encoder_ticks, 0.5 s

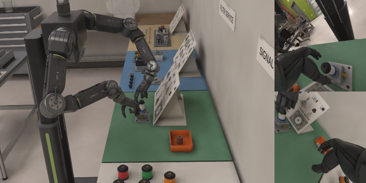R joints -11 49 -25 130 16 -61 34, 370 -205 181, 0 0 -100, 96 26 0, 44, tips 13 11 104, 20 68 105, 5 68 105, -9 34 56, -18 33 50. L joints 78 23 -126 76 -44 50 71, 420 83 128, 0 1 -100, 68 73 1, 68, tips 12 1 105, 20 -79 105, 5 -80 105, -8 -34 55, -18 -33 50. Torso joints 919. Base. Camera 482 -1682 1002, -4 90 -42, 100 3 -5
1922,2608,1765,3532,2235,1359,2436,44,13,11,104,20,68,105,5,68,105,-9,34,56,-18,33,50,2933,2312,618,2910,1550,2619,2858,68,12,1,105,20,-79,105,5,-80,105,-8,-34,55,-18,-33,50,919,0,0,2048

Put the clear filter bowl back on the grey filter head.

1924,2608,1765,3531,2236,1358,2435,44,13,10,104,20,68,105,5,68,105,-9,34,56,-18,33,49,3072,2352,378,3197,1675,1968,3363,68,12,1,105,20,-80,106,5,-80,105,-8,-34,55,-18,-33,49,919,0,0,2048
